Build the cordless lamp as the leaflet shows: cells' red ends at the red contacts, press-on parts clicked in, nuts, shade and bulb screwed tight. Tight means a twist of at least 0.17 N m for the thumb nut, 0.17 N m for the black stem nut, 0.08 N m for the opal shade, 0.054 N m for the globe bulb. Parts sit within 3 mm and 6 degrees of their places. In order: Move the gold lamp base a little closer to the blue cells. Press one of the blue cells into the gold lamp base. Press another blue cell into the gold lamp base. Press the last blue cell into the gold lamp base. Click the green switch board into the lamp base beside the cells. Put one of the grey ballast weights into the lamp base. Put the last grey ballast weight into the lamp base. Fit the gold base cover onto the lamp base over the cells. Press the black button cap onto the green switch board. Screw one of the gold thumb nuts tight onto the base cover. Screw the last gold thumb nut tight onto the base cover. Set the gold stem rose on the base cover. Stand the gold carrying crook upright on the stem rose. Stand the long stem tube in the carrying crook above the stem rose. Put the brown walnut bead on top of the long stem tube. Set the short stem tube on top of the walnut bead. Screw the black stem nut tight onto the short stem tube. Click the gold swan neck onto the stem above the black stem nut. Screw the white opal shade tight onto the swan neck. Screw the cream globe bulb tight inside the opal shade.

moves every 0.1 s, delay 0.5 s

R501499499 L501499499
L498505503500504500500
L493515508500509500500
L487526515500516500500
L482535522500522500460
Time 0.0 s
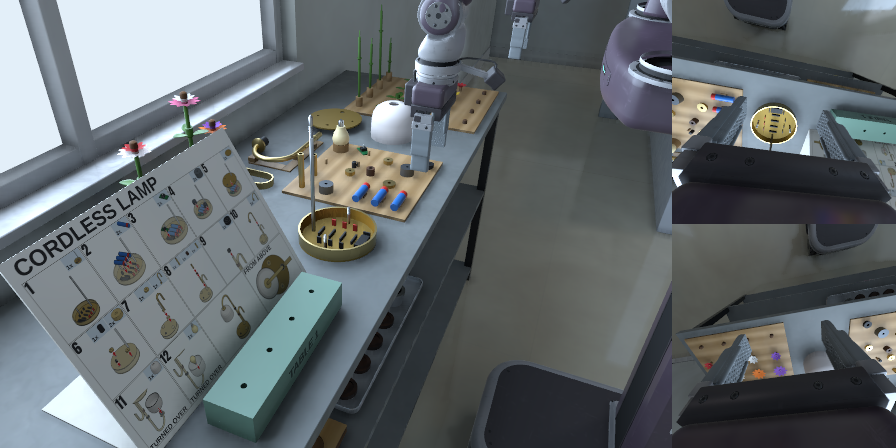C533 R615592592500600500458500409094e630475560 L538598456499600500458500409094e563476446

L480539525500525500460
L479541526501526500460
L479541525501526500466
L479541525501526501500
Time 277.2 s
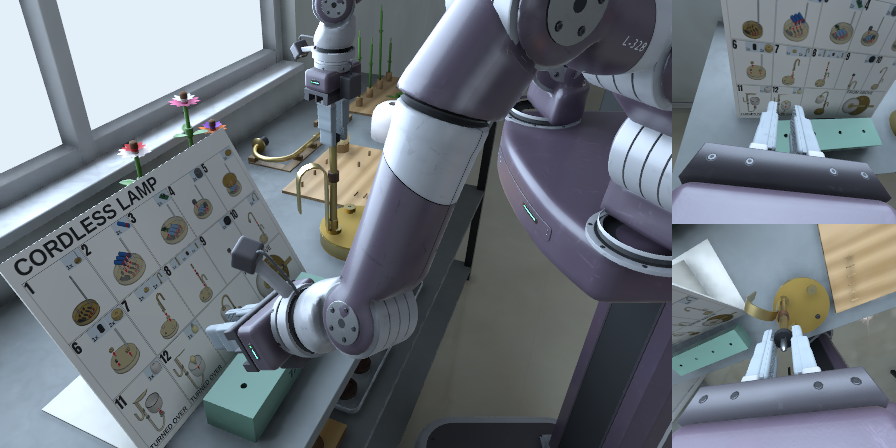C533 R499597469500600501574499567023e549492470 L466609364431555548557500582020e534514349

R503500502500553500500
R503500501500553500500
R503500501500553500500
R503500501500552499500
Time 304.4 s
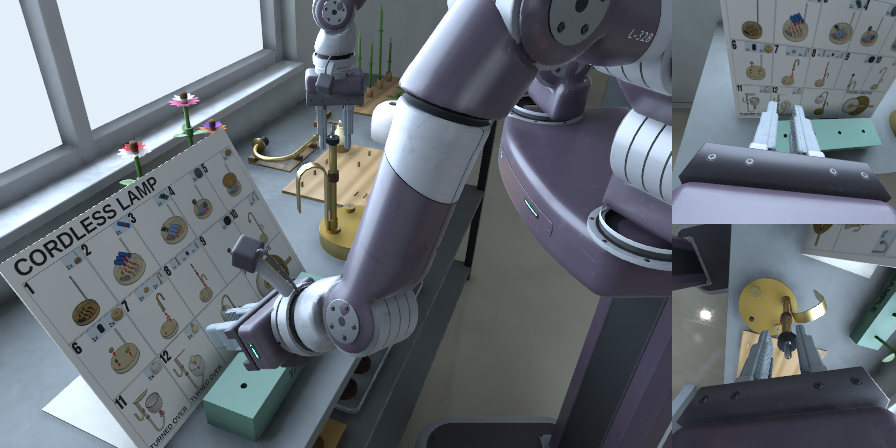C533 R499599470500600501400500497032e548493470 L467608364431555548557500582020e534515349

R513468502499500515500 L504462531518474480500
R514475501499500517500 L504463531519473480500
R510483500500500513500 L503467528517475482500
R506489500500500508500e520492500 L502472524514479485500e513487513
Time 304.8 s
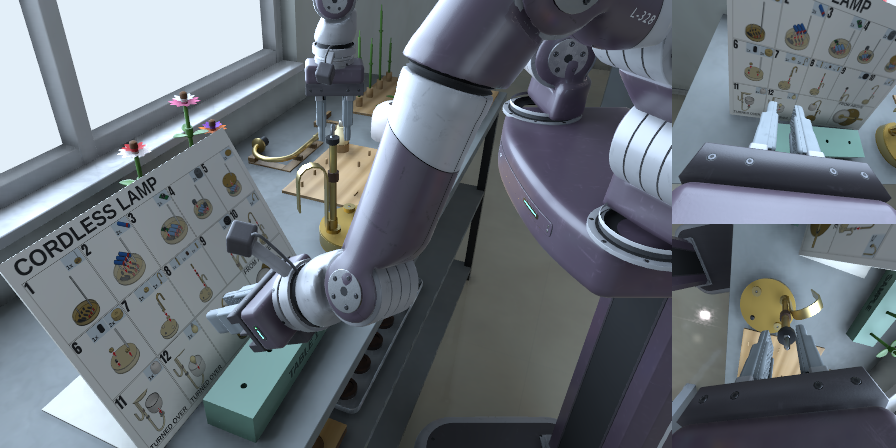C533 R499594470499600501400499497032e551491470 L466604368431557544545487588020e535510353

R503495500500500504500 L500480517511485489500
L500487511507490493500
L501494506504496496500
hold
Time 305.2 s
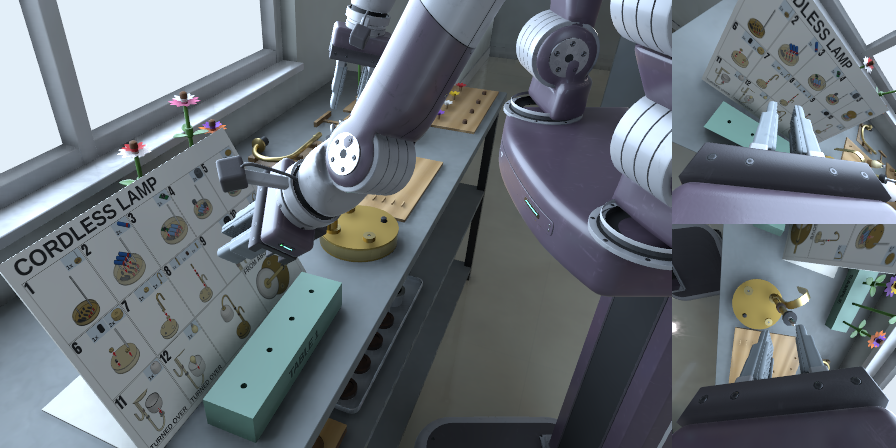C533 R505580470474597500403474497032e574483471 L468586383434568533495453588020e548492370

L502499500500500500500
hold
hold
hold
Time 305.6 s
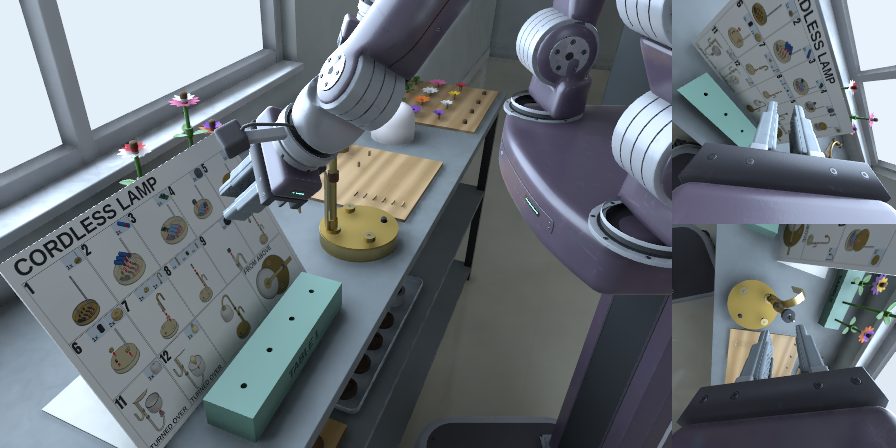C533 R505579470471596500404471497032e577481471 L468580388437572530475445579020e551488374

hold
L501500499
hold
hold
hold
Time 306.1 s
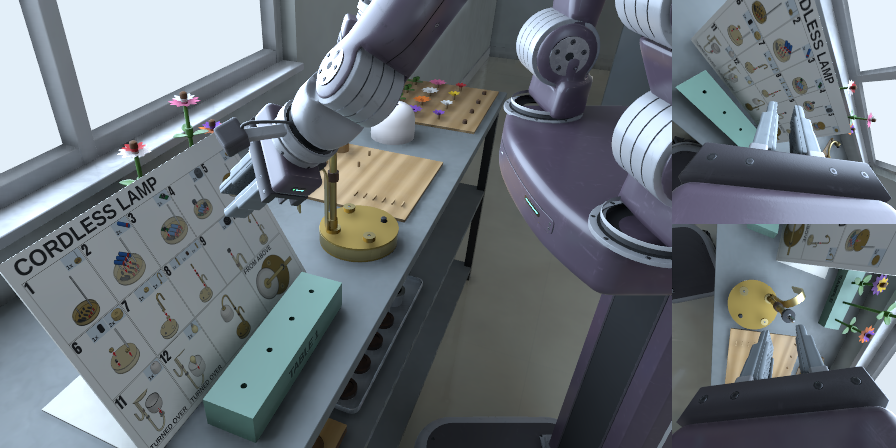C533 R505579470471596500404471497032e577481471 L468580388437572530475445579020e552487374

B499496498
B498486490
B495472480
L502498506 B492459471
B490449464
B490445461
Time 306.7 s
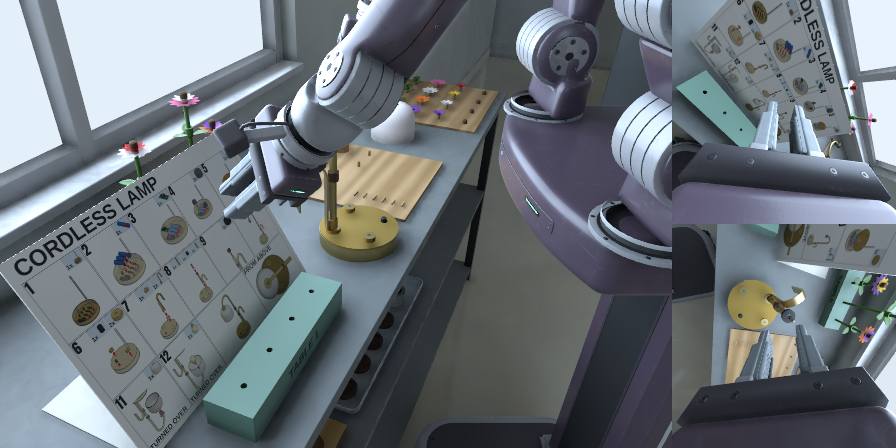C533 R505579470471596500404471497032e577481471 L468580388437572530475445579020e551488374

B489444460
B490448463
B491456468
B494468476
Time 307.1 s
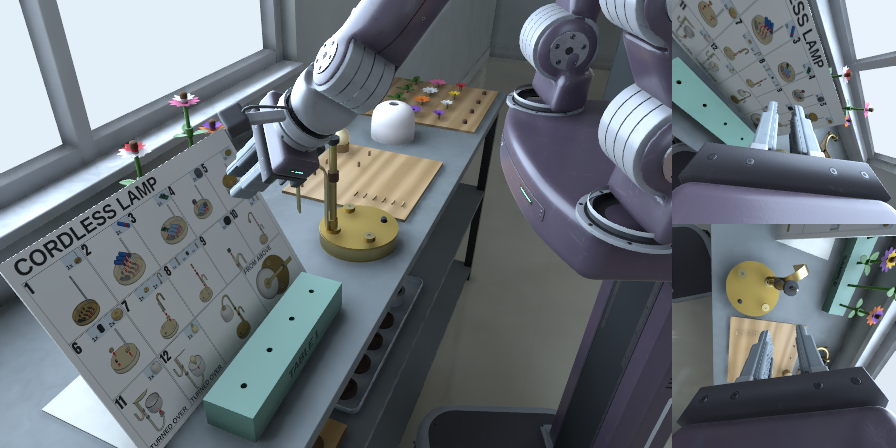C533 R510579485471596502404471502032e582481484 L468580406439572534480444580020e551487388

B497482487
B499491494
B501488491
B502474482
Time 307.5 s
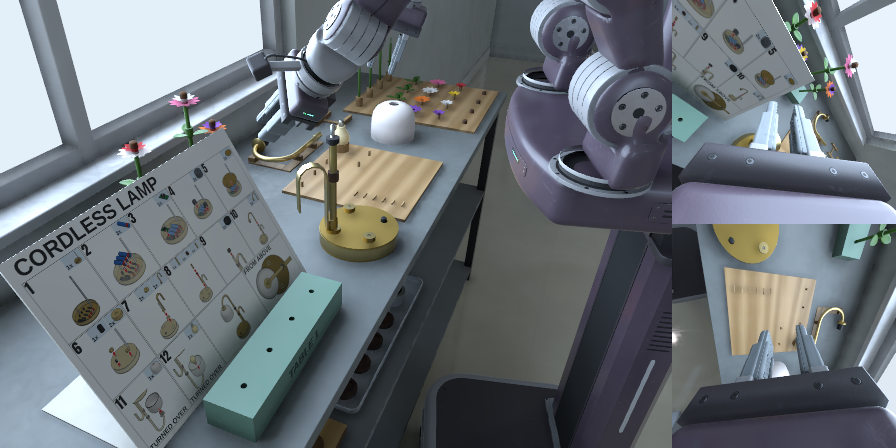C533 R525580525471596505406471515032e597481515 L474580452444572541490445583020e553488424

B502459473
B502449466
B502443461
B501442460
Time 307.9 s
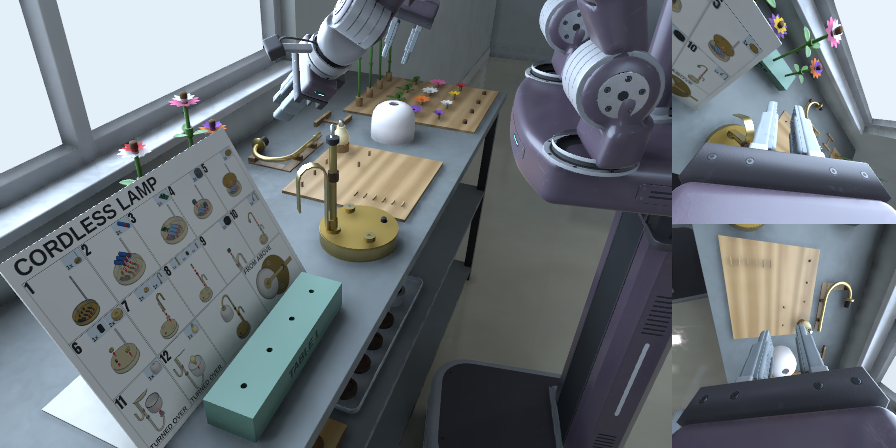C533 R530579535471596506406471518032e600481520 L476580464445572543493445583020e554488431

B501446464
B502455469
B502466476
B501480486
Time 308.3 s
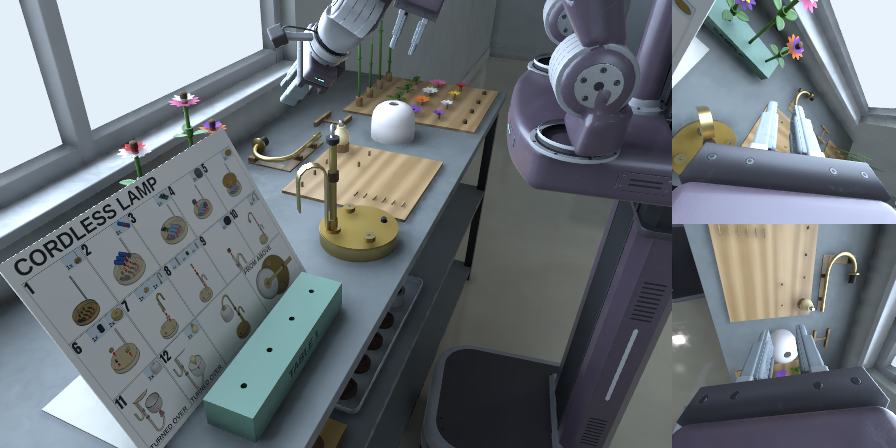C533 R538580557472596509408471525032e607481537 L478580490449572548500444583020e554488452

hold
hold
hold
hold
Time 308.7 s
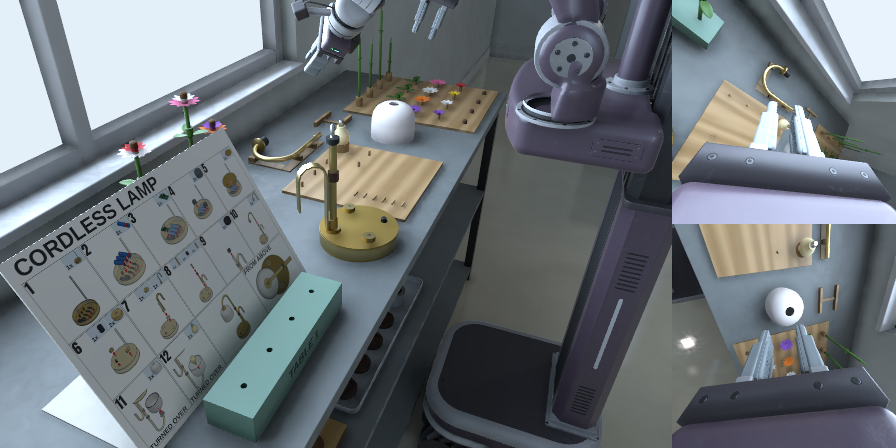C533 R554580589473596511411471536032e620481560 L487580529454572553509445583020e558487481

hold
hold
hold
hold
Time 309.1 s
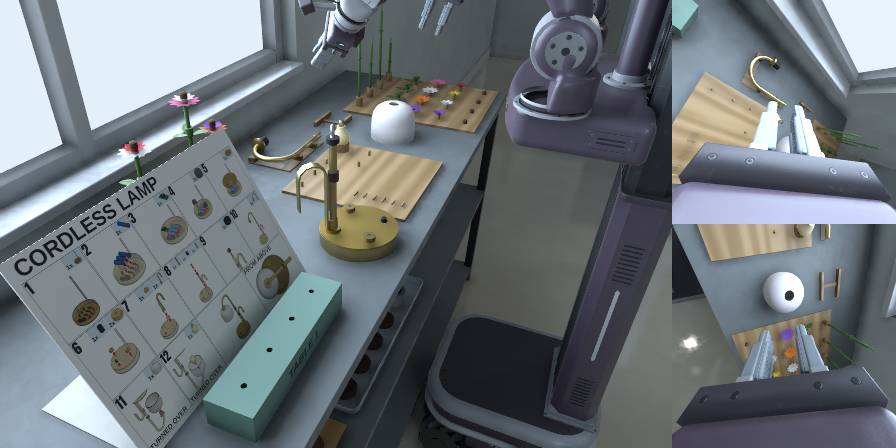C533 R558579595474596512412471538032e623481565 L489580536456572554511445583020e559488488

hold
hold
R501501500 L501500500
R501506500e500506500 L501505500e500506500
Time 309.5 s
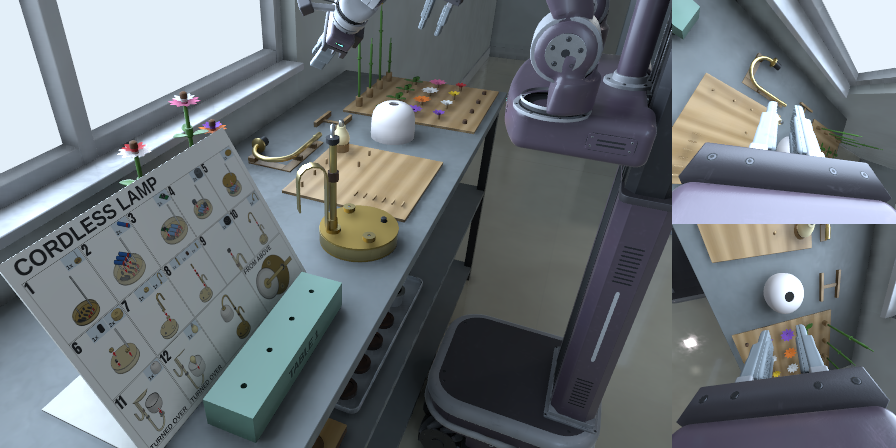C533 R558580595474596512412471538032e622481565 L489580536456572554511445583020e559488488

R501513500e501514500 L501513500e501514500
R501520499e500520500 L501520499e500521500
R501524499e498522501 L501525499e498523501
R501525500e498522501 L501525500e497523501
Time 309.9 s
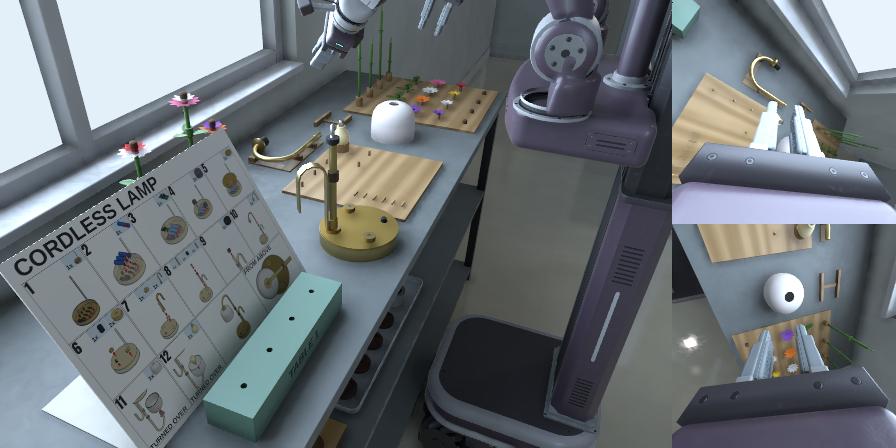C533 R557579594474596512412471538032e622481565 L489580536456572554511445582020e559488488

R501521500e500522500 L501521500e500521500
R501520500e501521500 L501520500e501521500
R502520499e501521500 L502520499e501521500
R502520499e500521500 L501519499e501521500
